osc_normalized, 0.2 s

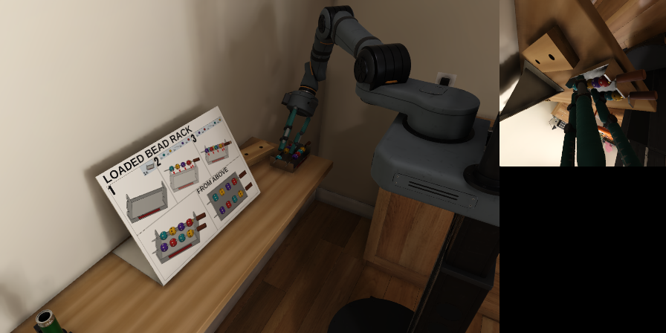R 511 -118 46, 1 69 -72, -2 -72 -69, 35. Base. Camera 17 854 724, 45 -68 -57, -84 -54 -2

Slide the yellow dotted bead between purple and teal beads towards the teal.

[-0.002, -0.034, -0.014, 0.000, 0.000, 0.000, 0.45, 0.000, 0.000, 0.000]
